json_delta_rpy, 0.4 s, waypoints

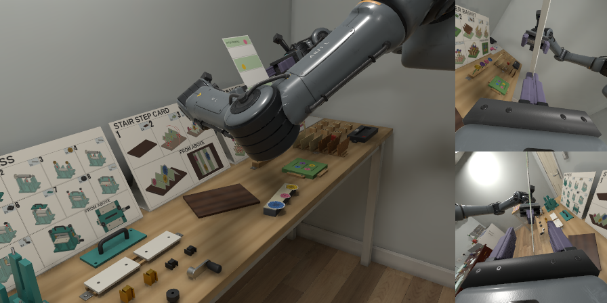R 501 -69 1199, -3 99 -13, 91 -3 -42, 66. L 477 74 1154, 0 -100 0, -85 0 53, 0. Base. Camera -124 979 1396, 57 -74 -35, -80 -60 -3

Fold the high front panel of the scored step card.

{"right": {"position": {"x": -17.9, "y": -8.6, "z": -6.4}, "rotation": {"roll": -24.0, "pitch": -19.8, "yaw": 10.4}}, "left": {"position": {"x": 1.7, "y": -1.7, "z": 3.5}, "rotation": {"roll": 0.0, "pitch": -0.1, "yaw": 0.0}}, "base": {"forward": 0.1, "left": 0.1, "turn_left": 0.0}}
